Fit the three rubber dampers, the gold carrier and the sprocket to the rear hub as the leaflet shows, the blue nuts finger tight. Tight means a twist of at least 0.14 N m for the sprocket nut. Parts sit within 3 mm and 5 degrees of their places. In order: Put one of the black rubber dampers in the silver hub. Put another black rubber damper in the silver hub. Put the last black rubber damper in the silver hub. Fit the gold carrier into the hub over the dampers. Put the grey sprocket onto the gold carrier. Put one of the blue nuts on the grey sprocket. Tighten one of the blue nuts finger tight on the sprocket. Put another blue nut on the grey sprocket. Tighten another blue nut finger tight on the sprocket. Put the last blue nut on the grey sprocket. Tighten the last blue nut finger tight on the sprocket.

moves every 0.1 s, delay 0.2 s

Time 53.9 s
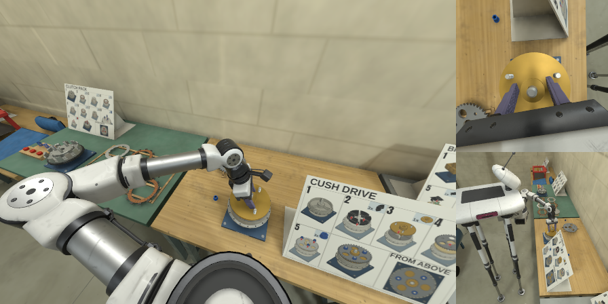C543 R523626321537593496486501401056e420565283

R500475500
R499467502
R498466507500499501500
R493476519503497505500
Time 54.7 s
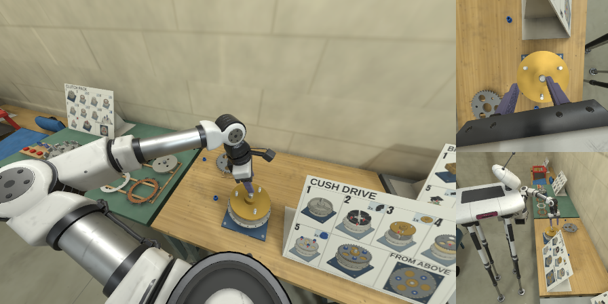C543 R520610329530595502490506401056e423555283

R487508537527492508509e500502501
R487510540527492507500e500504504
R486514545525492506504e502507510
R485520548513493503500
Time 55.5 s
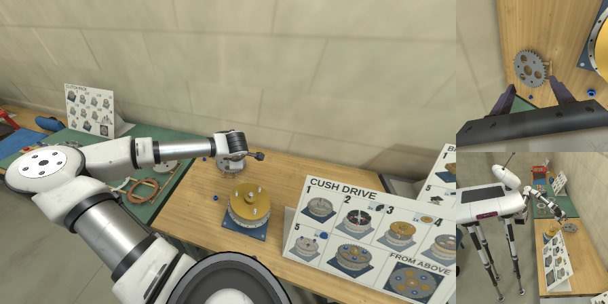C543 R507620366505584555505554416069e427556291

R489528530472496499500
R489530529476496502500
R489531528482496504500
R491528522490497503500
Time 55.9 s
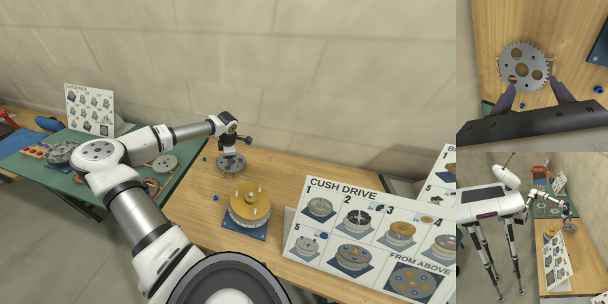C543 R502632381505598518512518402069e436563306

R494522514497498502500
R497511506
R499503502
hold
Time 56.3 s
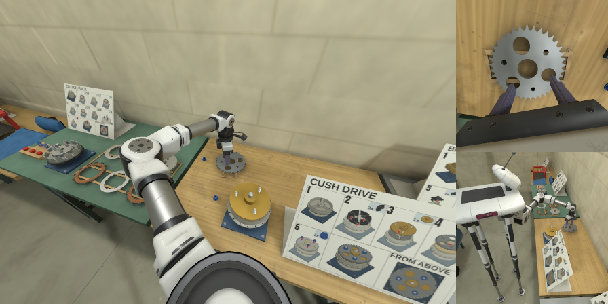C543 R498644390501600500516500401069e447571317

hold
R499508500
R500515500501500501500
R500516500
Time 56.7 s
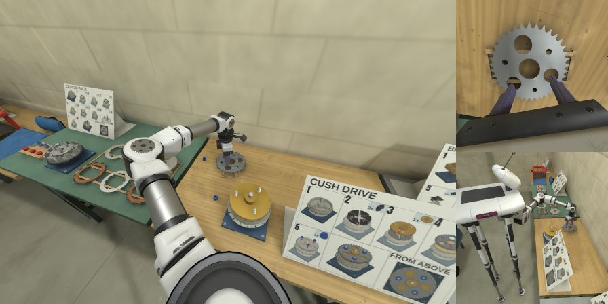C543 R498645391500600501516501401069e447571317

R500512500
hold
R500502500
R500500500500500500471
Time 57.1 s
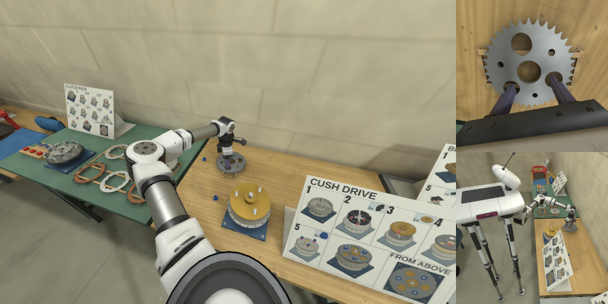C543 R498651391500600501516502401069e447574318

hold
hold
hold
R500500500
hold
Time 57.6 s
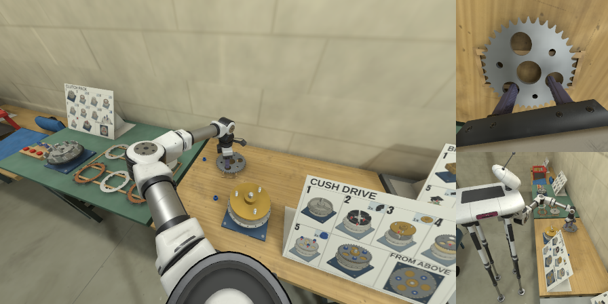C543 R498651391500600501516501401056e447574318

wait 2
R501489498
R502476493500501500500
R504462484500503499500
R506453475500505499500
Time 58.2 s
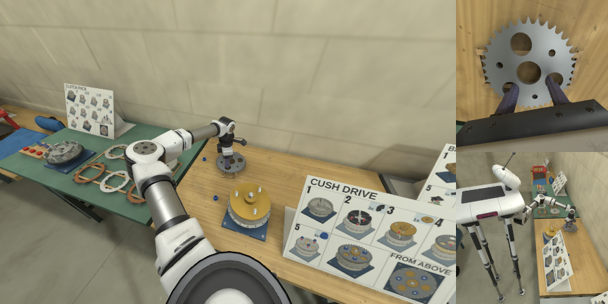C543 R498649390499600501516501401055e447573317

R508453467500507499500
R510458462500508499500
R510462458500509500500
R511464456500509500500
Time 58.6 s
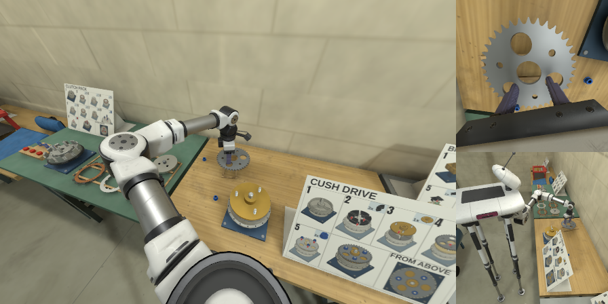C543 R501631378499600501507501400055e442563312

R511466454500509499500
R512468453500510499500
R512470452499510499500
R513473451499510499500e488500485
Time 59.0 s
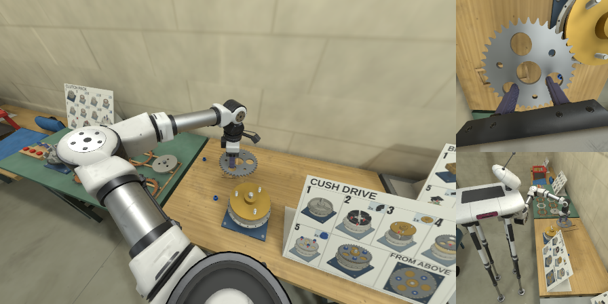C543 R505617359499600502493502400055e436553302

R513478449500511499500e487511489
R512483450500511499500e490506489
R511491455499509500500
R509501462499507500500
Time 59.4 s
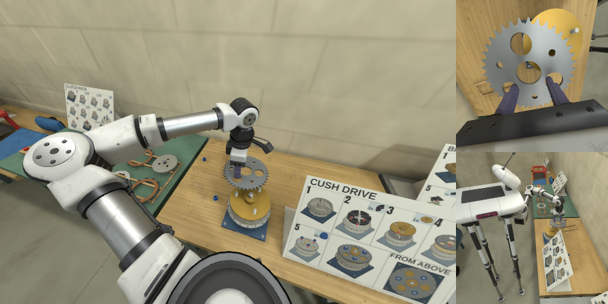C543 R511608337499600502477502403055e431551295

R506514476499505499500
R503524488
R502524496500501499500
R501519499
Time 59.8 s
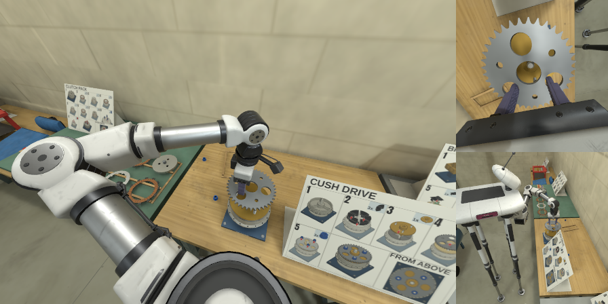C543 R514612324499600501468501405055e429552293

R501509499
hold
hold
R500498500
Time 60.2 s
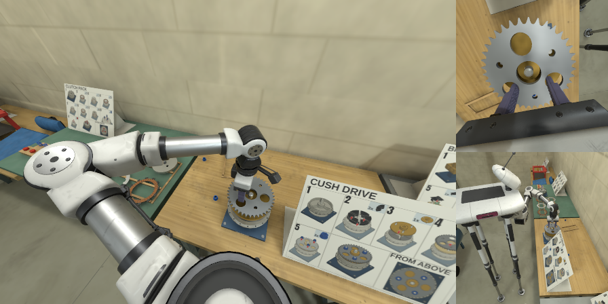C543 R514619323499600502468501405055e429555294

R500498500499500499500
R500500500
R501502500500500498500
R501503500
R500503500
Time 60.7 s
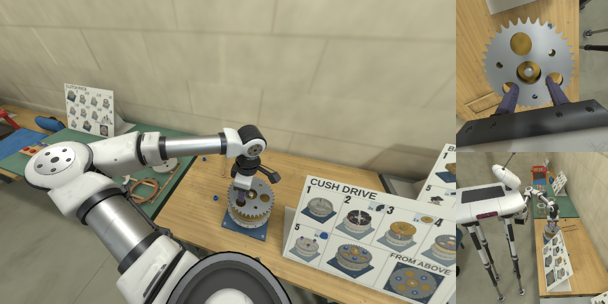C543 R514620323499600501468501405055e429556294

R500503499
R500503499
R500503500
R500503500
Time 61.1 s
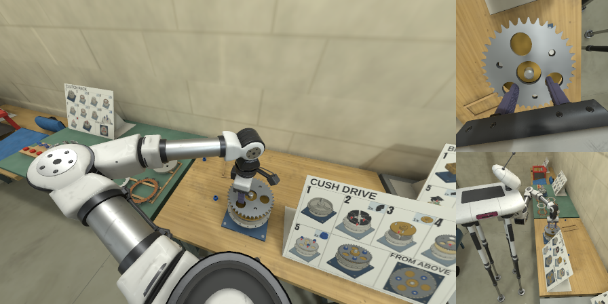C543 R514622323500600501468501405055e428557294

R500503500
R500503500
R500503500
R500503500
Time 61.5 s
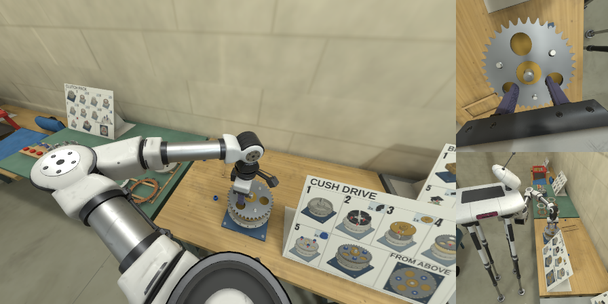C543 R514625324500600501468501405055e428559295

R500503500
R500502500
R500501499
hold
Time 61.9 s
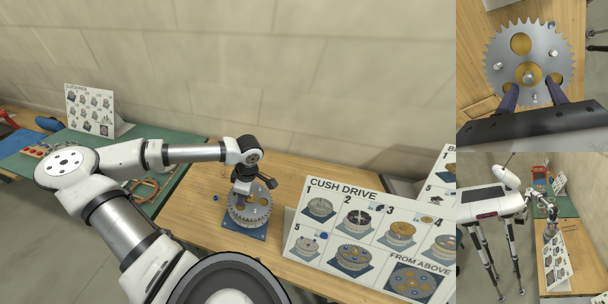C543 R514627324500600501468501405055e428560295

hold
R500500500
R500501500500500500512
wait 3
R500501499
hold
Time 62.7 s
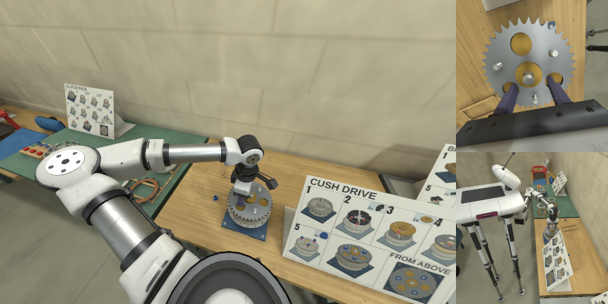C543 R514627324500600501468501405066e429559296

R500499499500499500500
R498489500500495500500
R496477502500489500500
R491474505500477499500
R487478508500464499491
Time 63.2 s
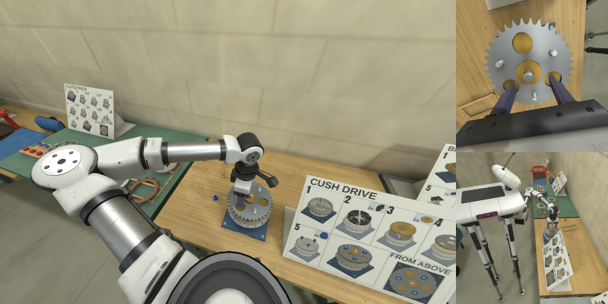C543 R514624324500600501473501404067e428558295

R484485509500456500500
R483491509499453500482e496488485
R483496510499452500500e494498488
R482499510500452500488e492509491
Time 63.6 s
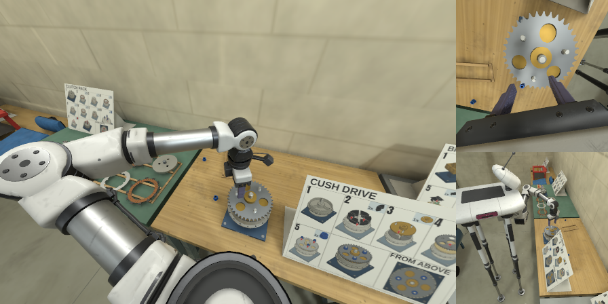C543 R508615327500600501527501404059e427551288

R482502510500451500500e493505490
R482505509500451500494
R482508509500451500500e496500491
R483511509500452500500e495509495
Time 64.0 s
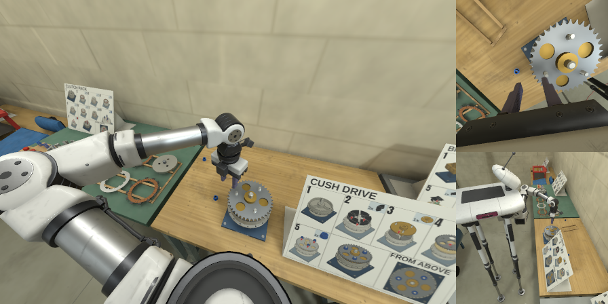C543 R500615331500600501585500447034e424552283

R483516509499452500500e496506495
R483520510500452500500e498500495
R483527509500452501500e498500497
R484536508500455501500
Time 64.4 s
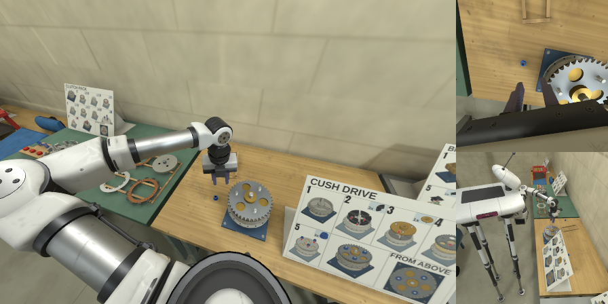C543 R493621335500600501599500517034e422553280

R489544506500468500500
R494547504501482500500
R497539501501492500500
R499527500
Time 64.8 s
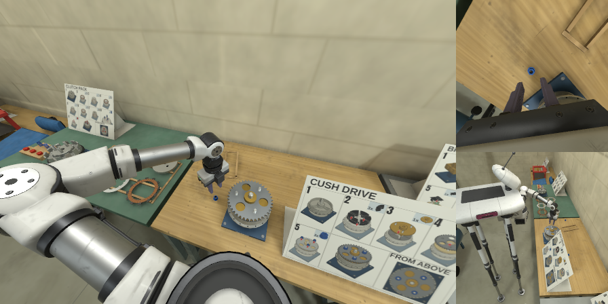C543 R487638338500600500574500567034e421556280

R500513500
hold
hold
R500506499500493501497
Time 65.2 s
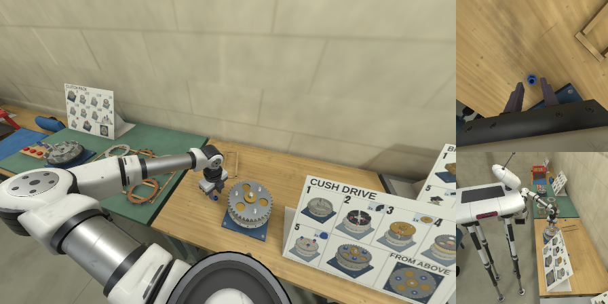C543 R486648339500600501571499570034e421561283

R500512499499487501500
R501514499500490500500
R501512499
R500507499500499500500
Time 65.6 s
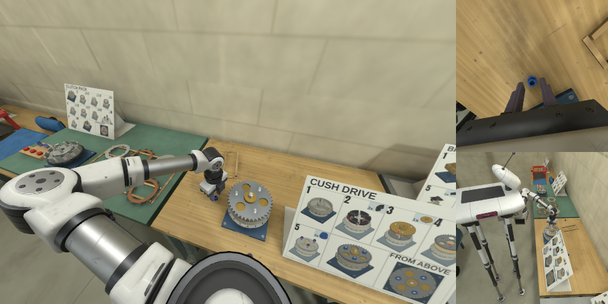C543 R486651338499600501563500578031e421562284

hold
hold
R500500500500500500469
hold
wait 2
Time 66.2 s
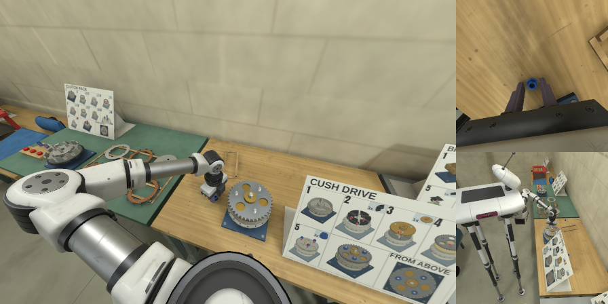C543 R487654338499600501561500579031e421564284

hold
hold
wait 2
R500486500
R500471500
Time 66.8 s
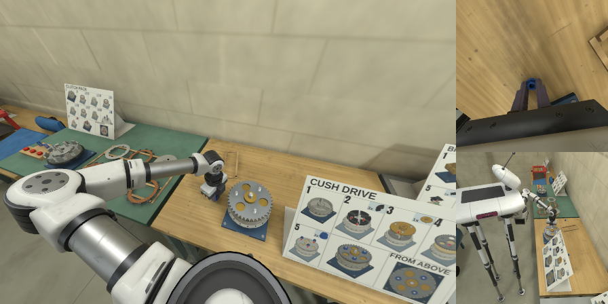C543 R487654338499600501561500579016e421564285

R502456499500498500500
R506447497500495500500
R514447492500490500500e504476492
R521454488499485499500e502492498
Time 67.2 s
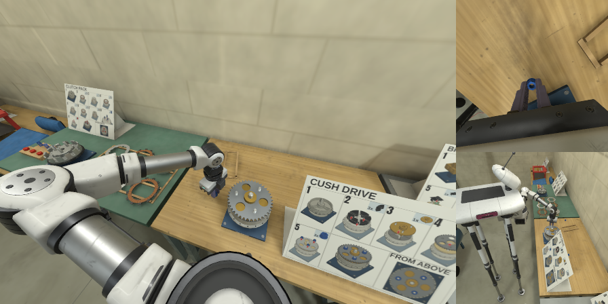C543 R487642338499600501560500580016e421558282

R521466488499485499500e503497503
R519477490499486500500e505494506
R517483490500487500500e505498507
R517486490500488500500e502505508
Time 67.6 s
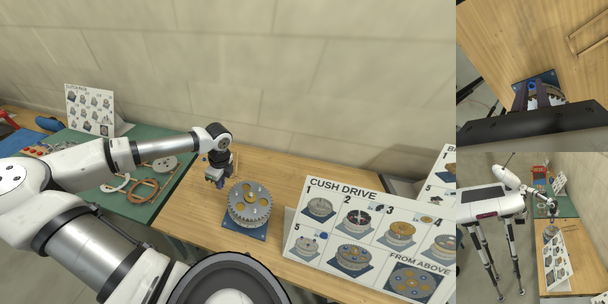C543 R494623334499600501544499590016e423551280

R517488491500488500500e504500509
R517490490500487500500e507492508
R518494489500487500500
R517499490500488499500
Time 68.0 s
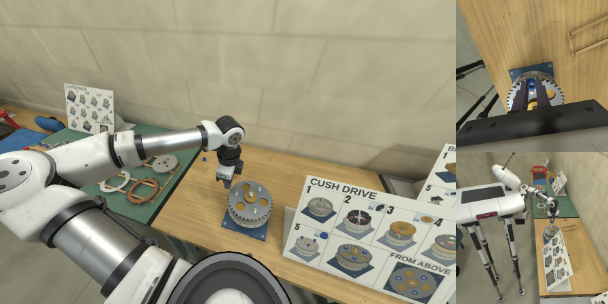C543 R502616329499600501527499596016e424550283

R511508494499492499500
R503515498
R500511500
hold
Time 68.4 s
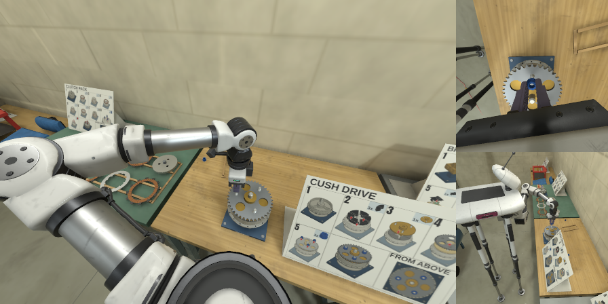C543 R508616325499600501510499599016e427547286

hold
R500500500
R500502500
R500505500
R501505500501500500500
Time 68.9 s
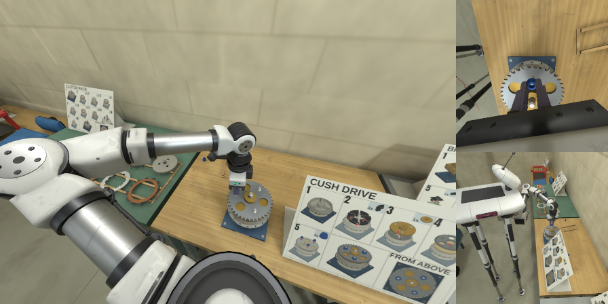C543 R508619325500600500510500600016e427548287

R501505500
R500505500
R499505500
R500505500
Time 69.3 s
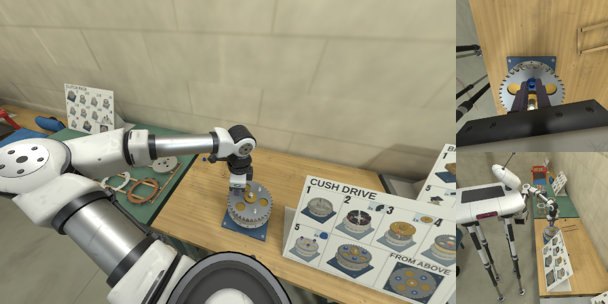C543 R508621325500600501510499600016e427549287

R500505500
hold
R500500500
hold
